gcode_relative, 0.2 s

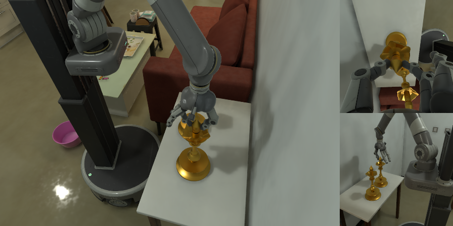R 499 -306 1029, 0 0 -100, -96 29 0, 27, tips 0 -27 175, 30 95 176, 0 23 177, -30 102 174. Base. Camera 467 -830 1672, -8 66 -74, 100 8 -4

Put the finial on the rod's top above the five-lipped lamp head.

G91 G1 X0.1 Y0.2 Z-0.5 A0.1 B0.0 C-8.8 S13.2
M100 (thumb) 0.0 -15.1 5.5
M100 (middle) 0.0 22.9 9.7
M100 (ring) 0.0 -4.3 3.8
